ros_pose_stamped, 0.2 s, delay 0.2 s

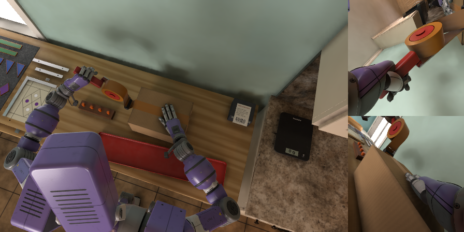R 497 -67 87, 35 15 -92, 72 58 37, 30, tips 55 105 73, 27 145 94, 5 155 100, -18 145 97. L 589 349 300, 100 -6 -3, 3 78 -62, 0, tips 37 -74 94, 20 -43 112, 5 -33 74, -8 -24 76. Base. Camera 159 -184 1219, 33 10 -94, 31 -95 1
right_pose: {position: {x: 0.4970, y: -0.0673, z: 0.0867}, orientation: {x: 0.431, y: 0.881, z: 0.147, w: 0.128}}
right_gripper: {position: 0.0303}
right_thumb: {thumb_x: 0.0552, thumb_y: 0.1049, thumb_z: 0.0732}
right_index: {index_x: 0.0272, index_y: 0.1454, index_z: 0.0942}
right_middle: {middle_x: 0.0048, middle_y: 0.1550, middle_z: 0.1000}
right_ring: {ring_x: -0.0176, ring_y: 0.1449, ring_z: 0.0971}
left_pose: {position: {x: 0.5894, y: 0.3487, z: 0.3000}, orientation: {x: -0.215, y: 0.685, z: -0.248, w: 0.651}}
left_gripper: {position: 0.0000}
left_thumb: {thumb_x: 0.0373, thumb_y: -0.0743, thumb_z: 0.0942}
left_index: {index_x: 0.0202, index_y: -0.0428, index_z: 0.1119}
left_middle: {middle_x: 0.0053, middle_y: -0.0325, middle_z: 0.0738}
left_ring: {ring_x: -0.0081, ring_y: -0.0243, ring_z: 0.0763}
base: {forward: 0.0000, left: 0.0000, turn_left: 0.000}

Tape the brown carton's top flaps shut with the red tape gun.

right_pose: {position: {x: 0.4968, y: -0.0686, z: 0.0800}, orientation: {x: 0.435, y: 0.883, z: 0.131, w: 0.123}}
right_gripper: {position: 0.0269}
right_thumb: {thumb_x: 0.0512, thumb_y: 0.1041, thumb_z: 0.0764}
right_index: {index_x: 0.0262, index_y: 0.1407, index_z: 0.0996}
right_middle: {middle_x: 0.0037, middle_y: 0.1505, middle_z: 0.1049}
right_ring: {ring_x: -0.0176, ring_y: 0.1446, ring_z: 0.0974}
left_pose: {position: {x: 0.5905, y: 0.3639, z: 0.2857}, orientation: {x: -0.253, y: 0.672, z: -0.285, w: 0.636}}
left_thumb: {thumb_x: 0.0399, thumb_y: -0.0914, thumb_z: 0.0712}
left_index: {index_x: 0.0199, index_y: -0.0364, index_z: 0.1084}
left_middle: {middle_x: 0.0052, middle_y: -0.0331, middle_z: 0.0694}
left_ring: {ring_x: -0.0078, ring_y: -0.0228, ring_z: 0.0736}
base: {forward: 0.0000, left: -0.0001, turn_left: 0.000}
